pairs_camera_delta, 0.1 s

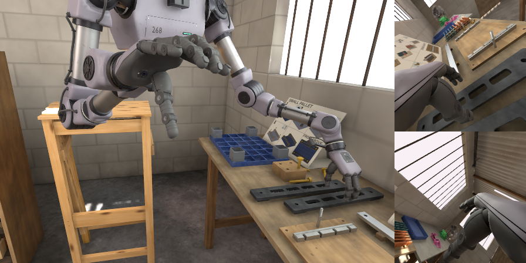R -7 -41 311, 52 74 -42, 53 -67 -52, 96, tips 15 -12 123, 26 105 124, 5 106 125, -16 106 122, -40 102 103. L 493 206 804, -3 95 31, -27 -31 91, 72, tips 15 -3 124, 24 -90 126, 5 -91 125, -11 -40 66, -27 -38 59. Base. Camera 482, 3 -95 -31

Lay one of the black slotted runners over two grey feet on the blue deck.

R: thumb thumb_x=+0 thumb_y=+0 thumb_z=+0 index index_x=+0 index_y=+0 index_z=+0 middle middle_x=+0 middle_y=+0 middle_z=+0 ring ring_x=+0 ring_y=+0 ring_z=+0 little little_x=+0 little_y=+0 little_z=+0 | L: position x=-1 y=+17 z=+7 rotation rx=+0.0 ry=-0.5 rz=-0.2 grip=-3 thumb thumb_x=+0 thumb_y=-2 thumb_z=+0 index index_x=+0 index_y=-1 index_z=+0 middle middle_x=+0 middle_y=+1 middle_z=+0 ring ring_x=+0 ring_y=+0 ring_z=+0 little little_x=+0 little_y=+0 little_z=+0 | base forward=+0 left=+0 turn_left=+0.0
